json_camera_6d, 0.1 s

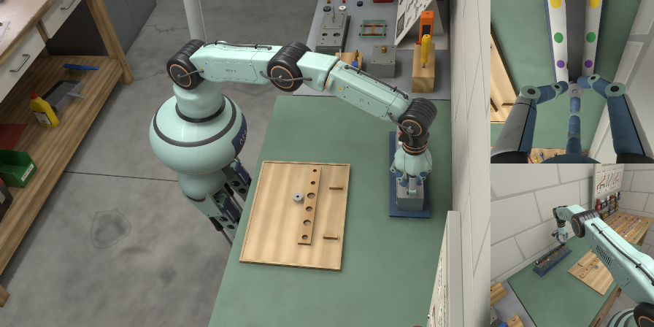R 449 60 1449, 15 67 73, 75 40 -53, 23, tips 0 -16 146, 22 5 145, -14 14 145. Base. Camera 1270, -16 -67 -72
{"arm": {"position": [0.449, 0.060, 1.449], "rotation": [0.644, -0.626, 0.439, 0.750, 0.402, -0.526], "gripper": 0.023, "thumb": [0.000, -0.016, 0.146], "index": [0.022, 0.005, 0.145], "middle": [-0.014, 0.014, 0.145]}, "base": [0.000, 0.000, 0.000]}

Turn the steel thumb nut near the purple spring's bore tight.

{"arm": {"position": [0.450, 0.059, 1.448], "rotation": [0.696, -0.596, 0.399, 0.701, 0.447, -0.555], "gripper": 0.008, "thumb": [0.000, 0.005, 0.133], "index": [-0.012, -0.001, 0.126], "middle": [0.008, -0.011, 0.126]}, "base": [0.000, 0.000, 0.000]}
